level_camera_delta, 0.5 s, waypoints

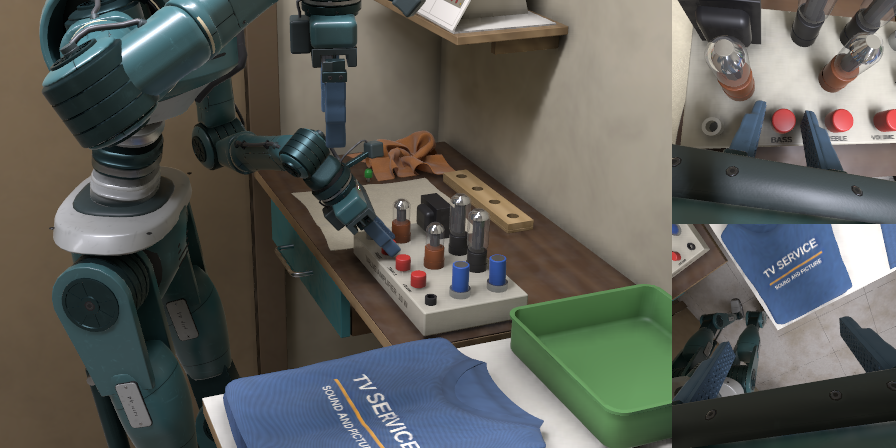R -6 358 1086, 0 100 1, 5 1 -100, 110. L 80 701 1492, 64 77 9, 13 1 -99, 38. Base. Camera 1567, 0 41 91, 100 1 0

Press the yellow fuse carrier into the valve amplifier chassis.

R500500500 L480460528500489500500 B500500500
